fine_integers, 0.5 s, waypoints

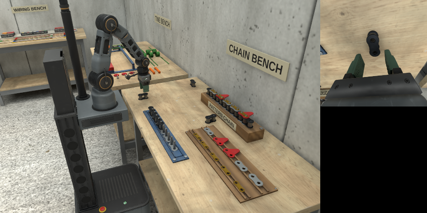R 340 104 75, 0 0 -100, -7 100 0, 53. Base. Camera -35 -1404 770, 27 84 -47, 95 -32 -4
34044,10437,7524,-1100,31369,-63,5349,0,0,0

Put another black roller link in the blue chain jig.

32864,10592,3719,-576,31450,72,4449,-1,0,2
